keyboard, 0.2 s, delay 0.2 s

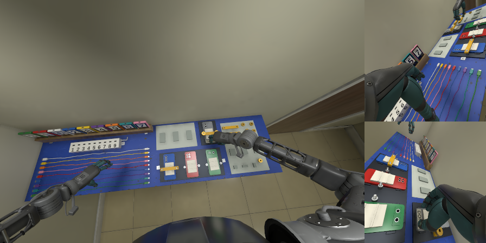R 214 776 160, 0 100 -1, -92 0 40, 31, tips 15 24 124, 24 70 125, 6 70 125, -10 41 66. L -423 708 -27, 0 100 0, -44 0 -90, 96, tips 15 12 123, 21 -106 124, 4 -106 125, -13 -107 122. Base. Head -9 69. Camera 864, 0 93 36, 100 0 0

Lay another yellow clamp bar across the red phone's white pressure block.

R> d20 w11 e8 x1
